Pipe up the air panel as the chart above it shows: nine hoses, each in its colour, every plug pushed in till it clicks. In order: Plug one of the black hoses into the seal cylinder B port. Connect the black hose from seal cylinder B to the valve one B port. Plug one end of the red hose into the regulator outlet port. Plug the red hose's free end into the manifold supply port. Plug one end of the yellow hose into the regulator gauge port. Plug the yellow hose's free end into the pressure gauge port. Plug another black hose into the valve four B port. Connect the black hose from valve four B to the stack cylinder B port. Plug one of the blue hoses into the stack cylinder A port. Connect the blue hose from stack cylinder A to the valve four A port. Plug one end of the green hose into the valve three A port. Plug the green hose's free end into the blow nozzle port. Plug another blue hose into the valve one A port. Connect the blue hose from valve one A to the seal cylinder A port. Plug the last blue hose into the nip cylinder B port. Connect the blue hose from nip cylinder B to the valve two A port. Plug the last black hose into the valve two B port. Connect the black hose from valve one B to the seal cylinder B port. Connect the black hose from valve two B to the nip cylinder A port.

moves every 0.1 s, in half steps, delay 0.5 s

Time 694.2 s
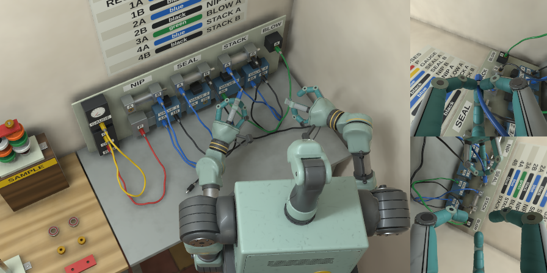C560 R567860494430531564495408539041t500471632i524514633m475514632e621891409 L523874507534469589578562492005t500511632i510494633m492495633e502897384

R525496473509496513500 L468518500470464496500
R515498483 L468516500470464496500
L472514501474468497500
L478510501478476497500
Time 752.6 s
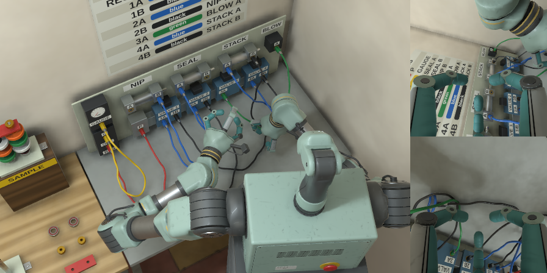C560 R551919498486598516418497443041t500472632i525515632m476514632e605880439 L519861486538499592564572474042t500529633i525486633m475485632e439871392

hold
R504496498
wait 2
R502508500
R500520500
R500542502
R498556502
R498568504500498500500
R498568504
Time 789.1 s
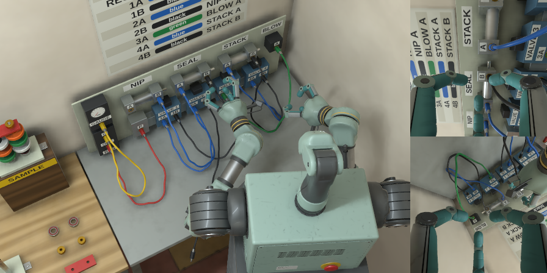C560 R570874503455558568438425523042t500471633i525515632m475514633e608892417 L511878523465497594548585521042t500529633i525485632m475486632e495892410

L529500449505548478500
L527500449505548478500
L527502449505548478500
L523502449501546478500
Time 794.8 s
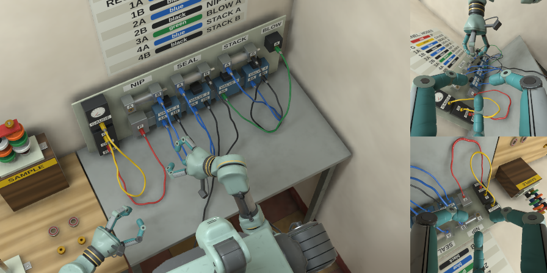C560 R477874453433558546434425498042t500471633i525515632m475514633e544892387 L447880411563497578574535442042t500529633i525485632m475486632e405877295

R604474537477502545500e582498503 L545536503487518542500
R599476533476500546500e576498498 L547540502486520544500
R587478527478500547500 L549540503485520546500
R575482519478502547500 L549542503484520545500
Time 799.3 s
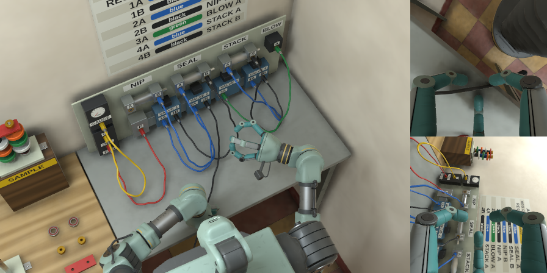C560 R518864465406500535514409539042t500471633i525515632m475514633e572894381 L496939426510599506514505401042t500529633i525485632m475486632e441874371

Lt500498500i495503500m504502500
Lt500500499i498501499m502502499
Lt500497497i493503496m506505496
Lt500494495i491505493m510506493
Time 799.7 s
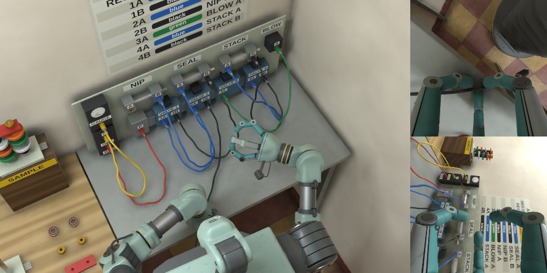C560 R518864465406500535514409539042t500471633i525515632m475514633e572894381 L496939426510599506514505401019t500517633i516491633m484491633e441874371

Lt500493495i490505493m511506493
hold
Lm509505494
L499498497
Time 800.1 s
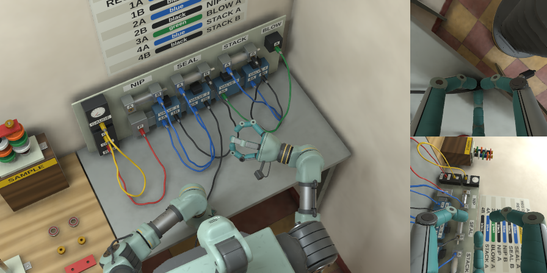C560 R518864465406500535514409539042t500471633i525515632m475514633e572894381 L496939426510599506514505401010t500513634i511494633m489493633e441874371

hold
hold
hold
hold
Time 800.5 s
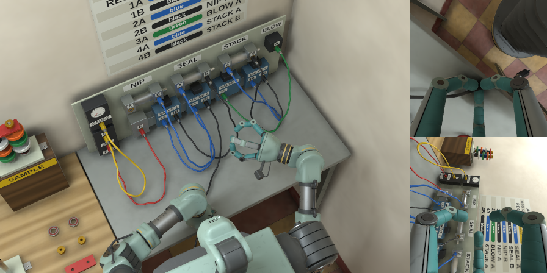C560 R518864465406500535514409539042t500471633i525515632m475514633e572894381 L496939426510599506514505401006t500512632i509495631m491495632e441874371

L499498497
hold
hold
hold
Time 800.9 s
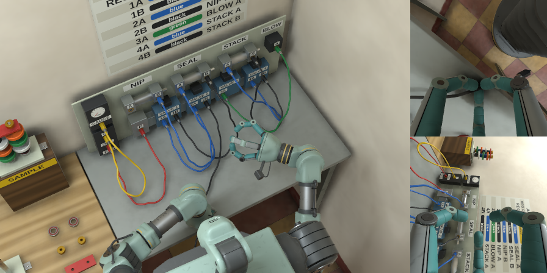C560 R518864465406500535514409539042t500471633i525515632m475514633e572894381 L496939426510599506514505401006t500512632i509495631m491495632e441874371

hold
L499494497
L498488499
L497476501
L498466504500502500500t500493496
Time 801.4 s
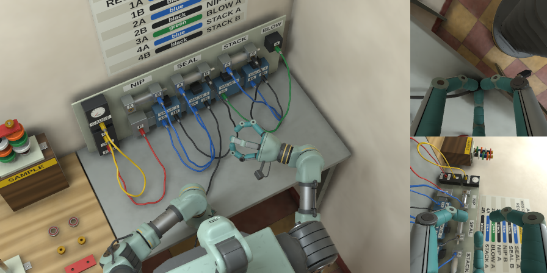C560 R518864465406500535514409539042t500471633i525515632m475514633e572894381 L496939426510599506514505401006t500512632i509495631m491495632e441874371

L497454505500508500500
L496444509500514500500
L492436512499522502500
L489432515501528503500
L484440515500536504500
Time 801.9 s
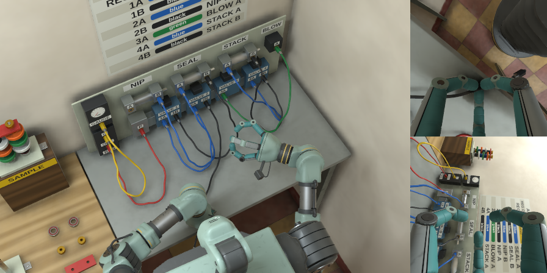C560 R518864465406500535514409539042t500471633i525515632m475514633e572894381 L495938426510599506514505401006t500512632i509496631m491496632e441874372

L479448517502542505500
L476460518501546507500
L474470519501548507500
L472478518501550507500
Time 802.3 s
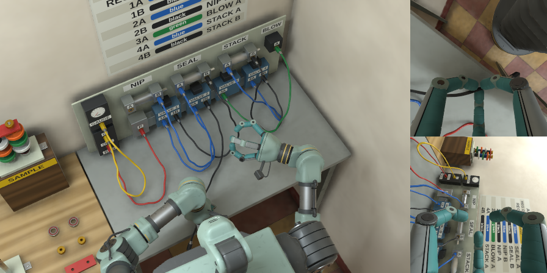C560 R518864465406500535514409539042t500471633i525515632m475514633e572894381 L495930428510599506508505400005t500512633i509496631m491496632e439870375

L471484520501552507500e499484513
L474490519499552506500
L476498520499552506500
L479504517502548505500
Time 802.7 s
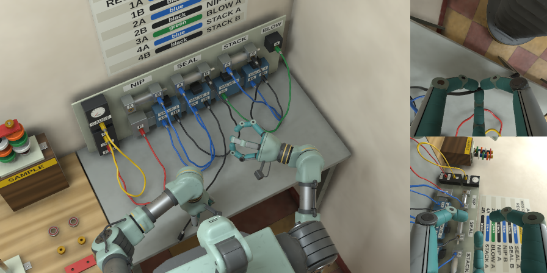C560 R518864465406500535514409539042t500471633i525515632m475514633e572894381 L493922430509600504489505401005t500512633i509496631m491496632e436865379

L483510514502542505500
L487512509503534503500
L491510505501524503500
L495506502
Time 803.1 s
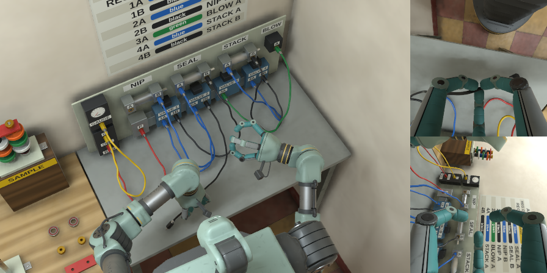C560 R518864465406500535514409539042t500471633i525515632m475514633e572894381 L488919434506600503459505409005t500512632i509496631m491496632e436862382

hold
hold
Li492504495
hold
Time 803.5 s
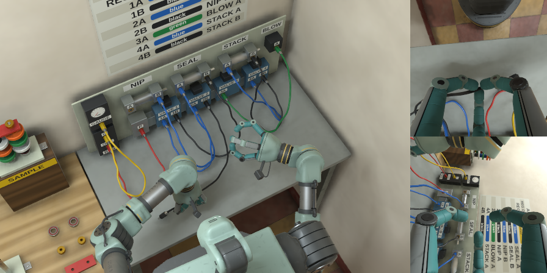C560 R518864465406500535514409539042t500471633i525515632m475514633e572894381 L485920437504600502439504421005t500512633i509496631m491496632e436861383

hold
hold
hold
hold
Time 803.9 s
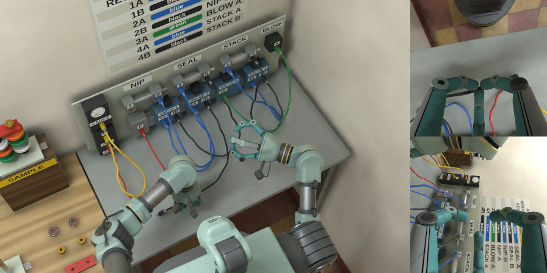C560 R518864465406500535514409539042t500471633i525515632m475514633e572894381 L484922438503600502433503426005t500512633i508496631m491496632e437861383

L497496497
hold
hold
hold
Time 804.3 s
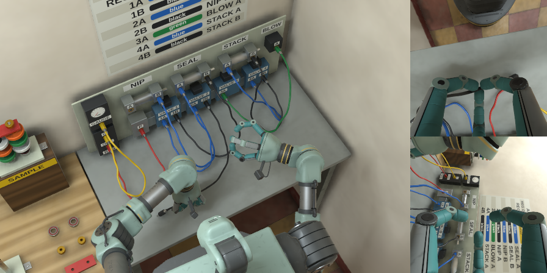C560 R518864465406500535514409539042t500471633i525515632m475514633e572894381 L484922438503600502433503426005t500512633i508496631m491496632e437861383

hold
L500504496
L501510494500498500500t500491494i489505493m512506492
L502524490500494500500i489506493m513506491
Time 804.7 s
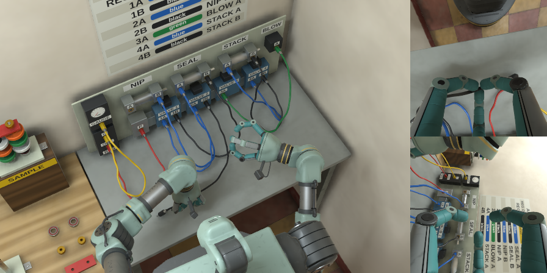C560 R518864465406500535514409539042t500471633i525515632m475514633e572894381 L484922437503600502433503426005t500512633i508496631m491496632e437861383

L503532488500490500500
L503540488500490500500
L502544490500492500500t500491493i489506492
L502544492
L500544496
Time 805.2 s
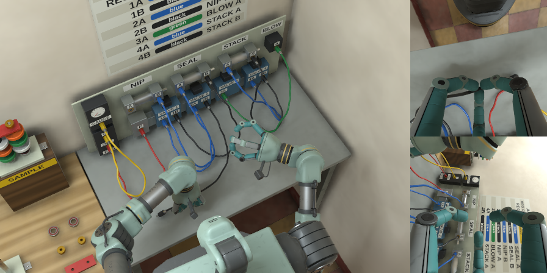C560 R518864465406500535514409539042t500471633i525515632m475514633e572894381 L484923437503600502433503425004t500511633i508496631m491496632e437861382

L500544496
L499542497
L499532497
L499524497t500491494
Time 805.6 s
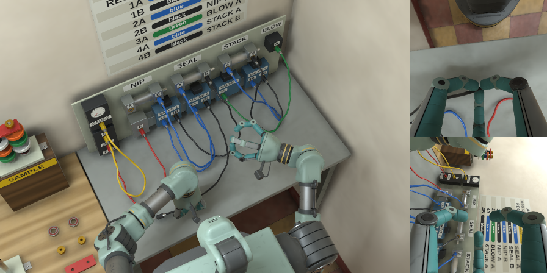C560 R518864465406500535514409539042t500471633i525515632m475514633e572894381 L485930436503600502437503422004t500511633i508496631m491496632e438864380

L499512497t500497496i495502496m506503494
Lt500509499i507495500m494495499
Lt500516500i516490501m485490500
Lt500518501i517489502m484489501
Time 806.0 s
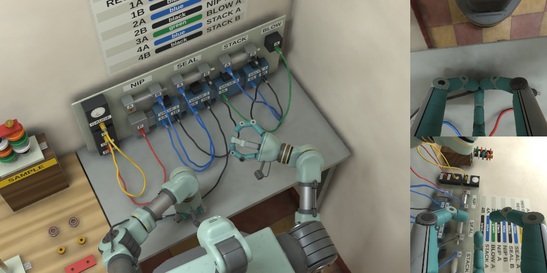C560 R518864465406500535514409539042t500471633i525515632m475514633e572894381 L485937436503600502438503422004t500511633i508496631m491496632e441867379

Lt500511501i513492502
Li506497501m495497501
hold
Lt500499500
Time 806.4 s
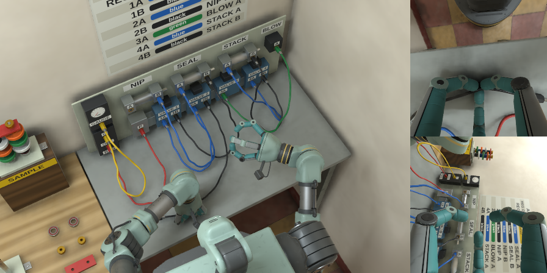C560 R518864465406500535514409539042t500471633i525515632m475514633e572894381 L485940436503600502438503422010t500515631i510495630m489494631e442868378

Lt500499500
hold
hold
hold
hold
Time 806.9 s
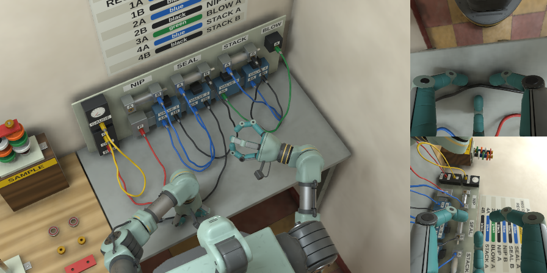C560 R518864465406500535514409539042t500471633i525515632m475514633e572894381 L485940436503600502438503422042t500530632i525486632m475485633e442868378

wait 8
L500494496
L501490494
L500480491
L499468488
L492460488500494500500
L485456489500486500500
L472458489500474500500
L462462487500462500500
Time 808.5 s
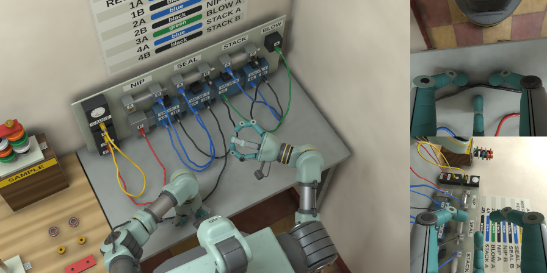C560 R518864465406500535514409539042t500471633i525515632m475514633e572894381 L485939435503600502438503422042t500529632i525486632m475485633e442868378

L456466486502454501500
L451472486502450501500
L450478490502448501500
L449486492502448501500
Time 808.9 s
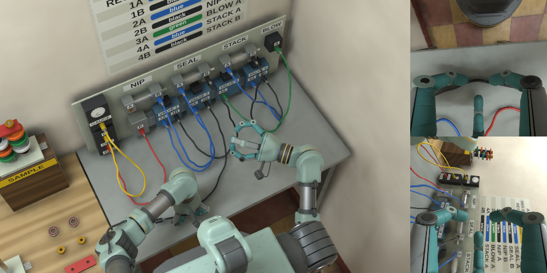C560 R518864465406500535514409539042t500471633i525515632m475514633e572894381 L484933434503600502441503419042t500529632i525486632m475485633e439867378

L450494494500448500500
L450498494502448501500
L449502496502448501500
L449502496502448501500
